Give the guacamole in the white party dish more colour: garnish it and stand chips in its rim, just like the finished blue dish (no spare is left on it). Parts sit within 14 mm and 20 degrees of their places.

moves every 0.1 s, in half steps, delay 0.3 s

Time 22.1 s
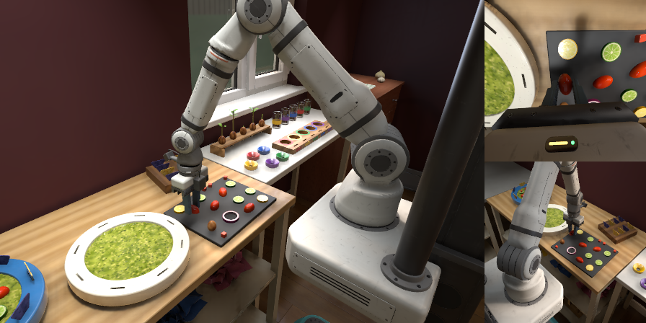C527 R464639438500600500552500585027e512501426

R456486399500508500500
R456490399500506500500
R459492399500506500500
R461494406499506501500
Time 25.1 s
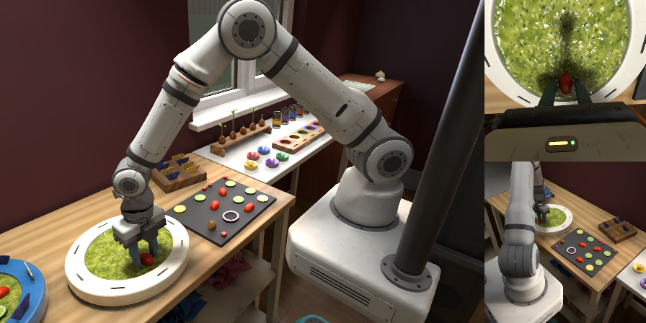C527 R445641391500600500562500579036e503510399

R523472542501520499500
R533484566501528499500
R544490581500534500500
R548496588500538500500
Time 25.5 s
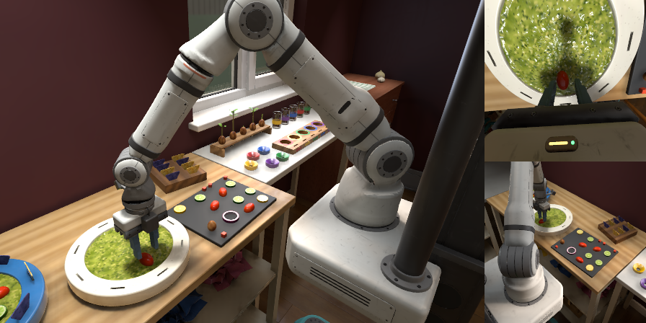C527 R447635396500600500567500574036e507505402

R548498591500538500500
R548502591500538500500
R549502590501538499500
R548502588501538499500
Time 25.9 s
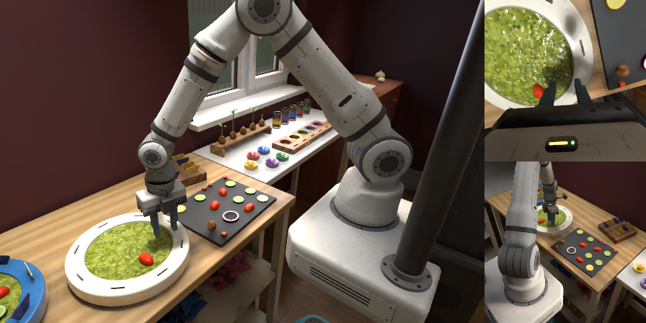C527 R456634411500600500582500558036e510501409

R548502588501536499500
R546502590500536500500
R549504590500538500500
R548510588501538499500
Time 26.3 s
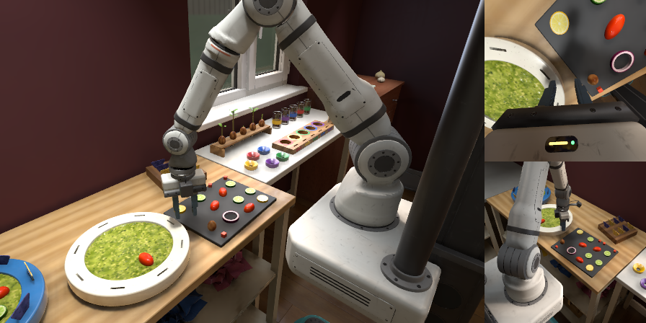C527 R467635432500600500595500530036e516498423

R545514586501536499500
R539520574501532499500
R532522559501526501500
R519522535501518501500
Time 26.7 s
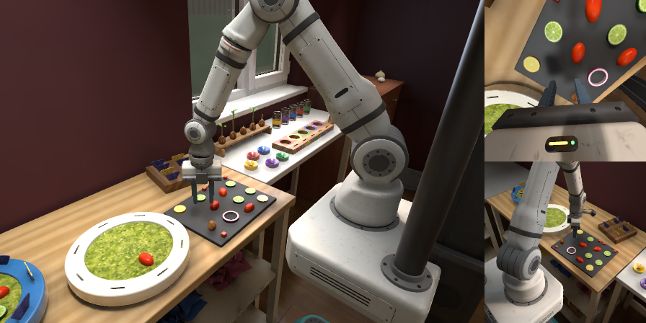C527 R477636451500600499600500504036e520497434

R510520518501512499500
R503514506501506499500
hold
hold
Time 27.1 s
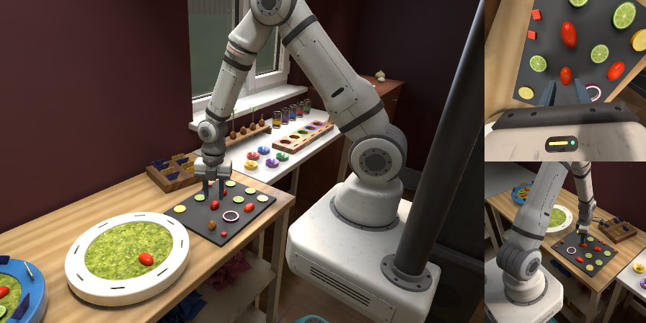C527 R481641460500600500599500489036e519500441

R500498500
hold
hold
R501508499500504500500
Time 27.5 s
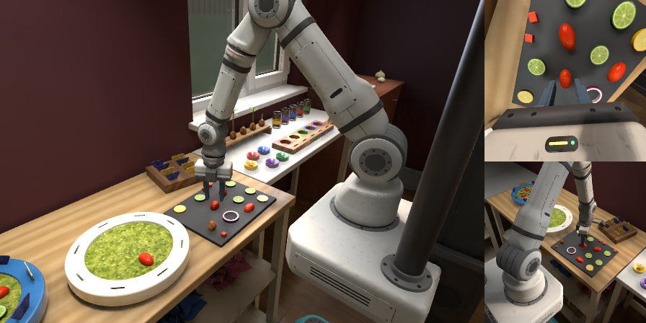C527 R481642460500600500599500488036e519500441

R501518499500508500500
R501526499
R500526500
R500520500
R500514500
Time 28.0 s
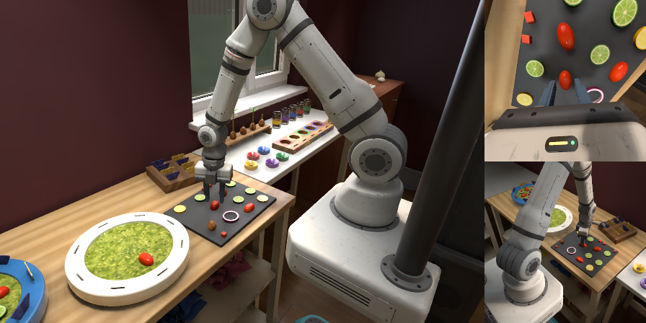C527 R482645460500600500599500485036e517502442

hold
R500502500
hold
hold
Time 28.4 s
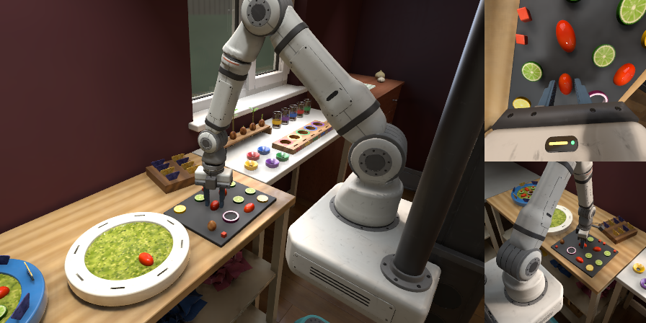C527 R481648460500600500599500485036e515505443

R500500500500500500490
hold
hold
hold
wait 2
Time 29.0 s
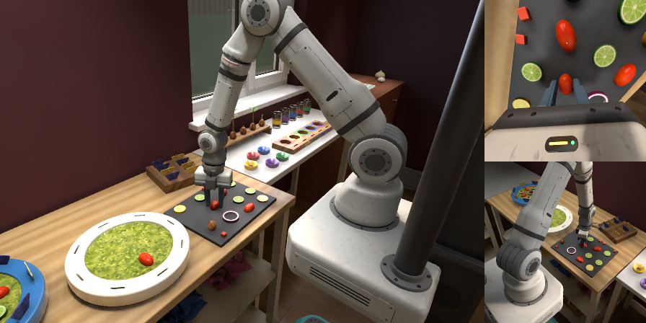C527 R481648460500600500599500485028e515505443

R500492500500502500500
R501482499
R494470492500506500500
R483460480500510500500
R464456459500516500500
R448460438500522500500
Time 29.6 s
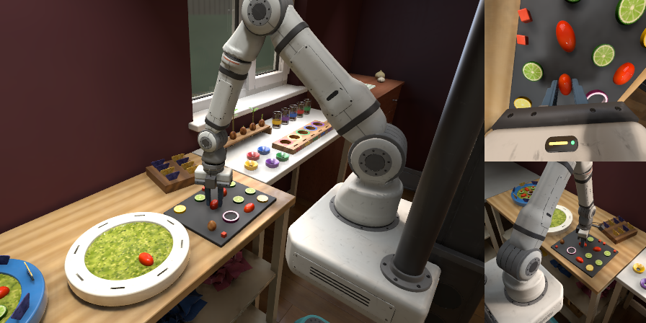C527 R481646459500600500599500483027e517503441

R435468423500524500500
R428478419500524500500
R430486417500524500500
R430490417500524500500
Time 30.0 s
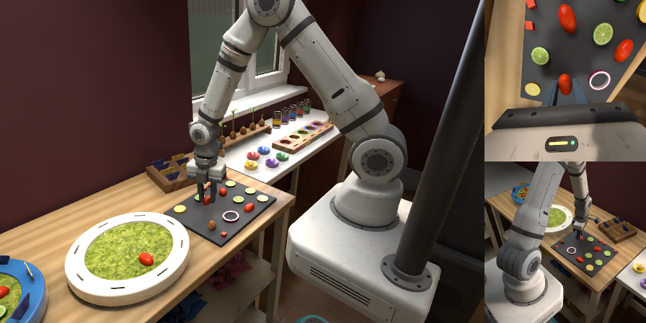C527 R473638450500600500596500471027e517499432

R428494416500524500500
R428496416499526501500
R434500422499524501500
R444502434500520500500
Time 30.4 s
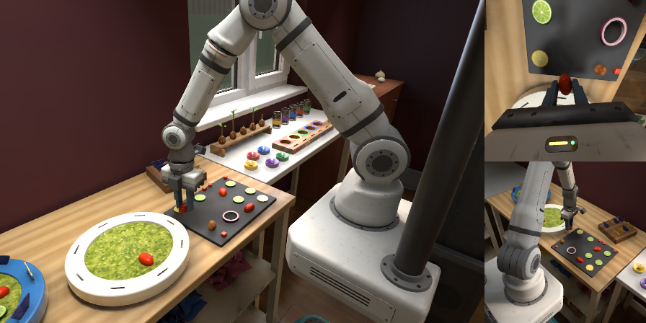C527 R458635432500600501589500455027e511502421

R458506451500514500500
R473510468499510501500
R486508483
R494504494
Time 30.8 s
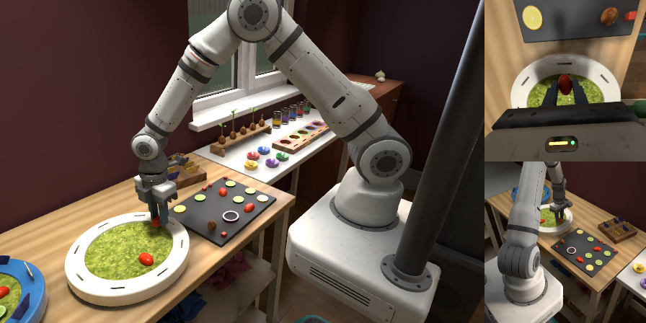C527 R445635417500600501581500441027e505507413

R500500500500500500500
hold
hold
R501510501
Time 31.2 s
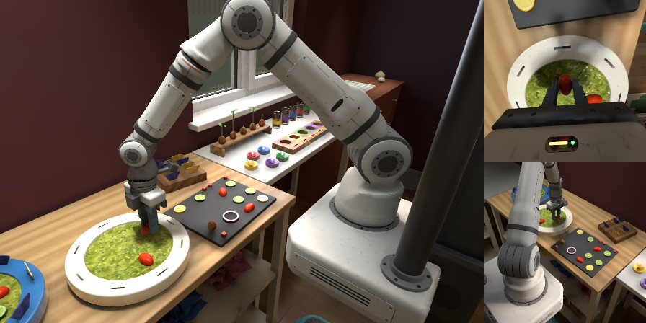C527 R442636414500600500579500438027e504508412

R503518503
R501522501
R500520500
R500516500
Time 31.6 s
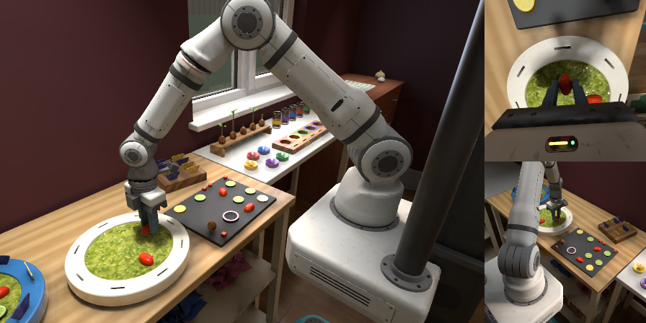C527 R443637414500600500579500438027e503509412

R500510500
hold
hold
hold
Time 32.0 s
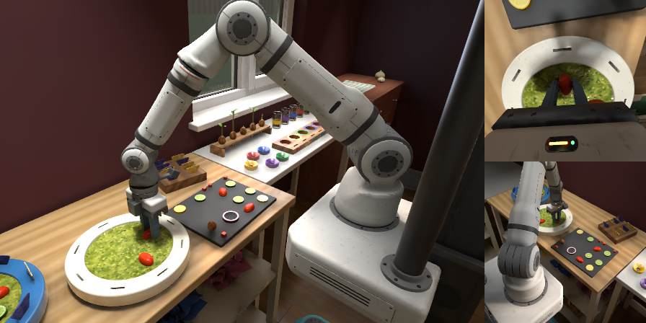C527 R443641414500600500579500438027e502511412

R500500500500500500509
hold
hold
hold
R503490500
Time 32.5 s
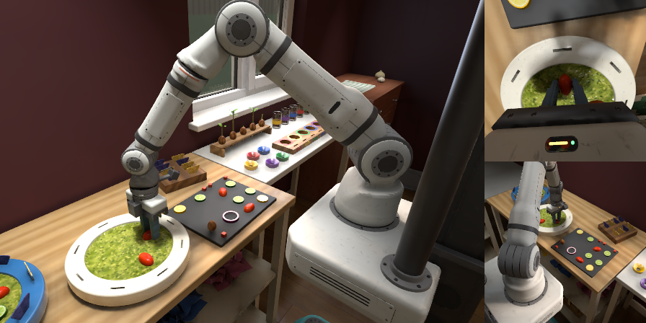C527 R443642414500600500579500438035e501511412

R500474500
R507464510500496500500
R519468527500490500500
R535478550500482500500
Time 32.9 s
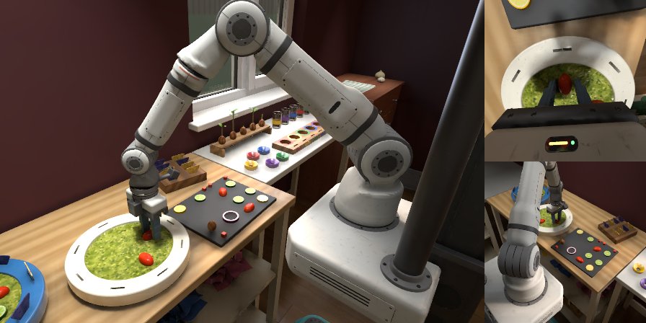C527 R443640414500600500579500438036e502511412

R546488573500476500500
R556494586500474500500
R559496588500472500500
R558500587500472500500
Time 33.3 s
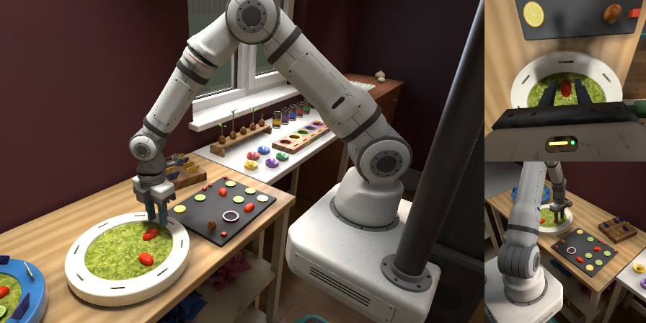C527 R448635422500600500584500446036e506506415

R558502587500472500500
R558502587500472500500
R561502587500472500500
R558502587501472499500
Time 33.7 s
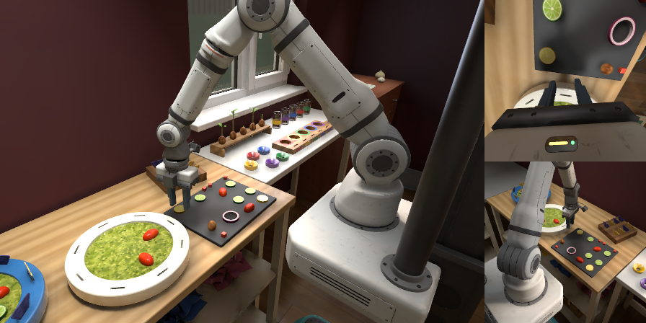C527 R461634442500600500594500466036e514501428

R558504587501472499500
R558508587500472500500
R558510587500472500500
R553516580500474500500
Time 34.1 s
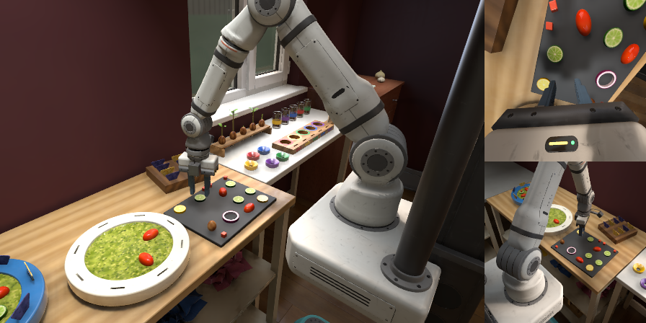C527 R473635461500600500599500486036e520499439

R545520566501478499500
R532524545501482499500
R517522525500488500500
R507518510500494500500
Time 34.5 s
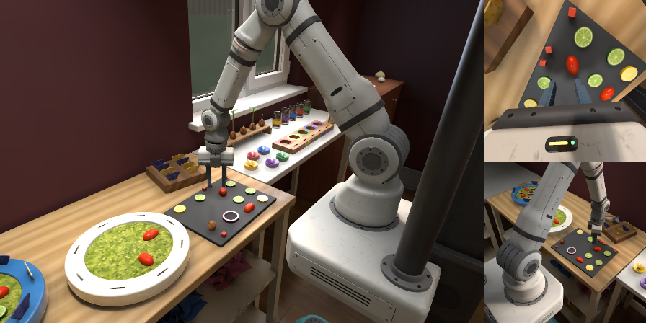C527 R484638477500600499600500504036e524500449

R501508504
hold
R500498500
hold
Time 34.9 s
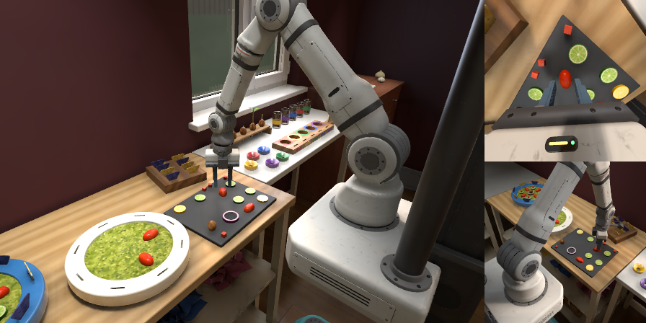C527 R487642481500600499599500510036e524503453

R501504499500498500500
R501514496501494501500
R501522496
R500526497500498500500
R500524500
